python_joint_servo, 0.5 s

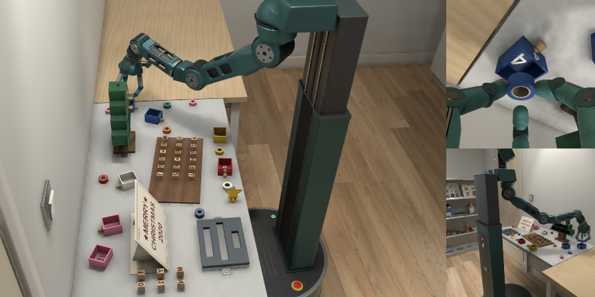R joints 43 47 58 -8 -72 -134, 547 -392 80, 28 20 -94, -15 98 16, 30, tips 0 -25 152, 22 13 151, -16 9 149. Torso joints 622. Base. Camera 509 1327 1228, -16 -75 -64, -98 18 4
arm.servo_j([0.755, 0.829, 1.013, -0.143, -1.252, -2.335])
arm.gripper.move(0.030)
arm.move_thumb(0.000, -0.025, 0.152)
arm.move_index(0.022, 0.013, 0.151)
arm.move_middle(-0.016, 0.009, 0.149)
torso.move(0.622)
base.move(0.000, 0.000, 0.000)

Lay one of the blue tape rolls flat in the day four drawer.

arm.servo_j([0.740, 0.826, 0.937, -0.157, -1.173, -2.305])
arm.gripper.move(0.015)
arm.move_thumb(0.000, -0.021, 0.150)
arm.move_index(0.017, 0.009, 0.149)
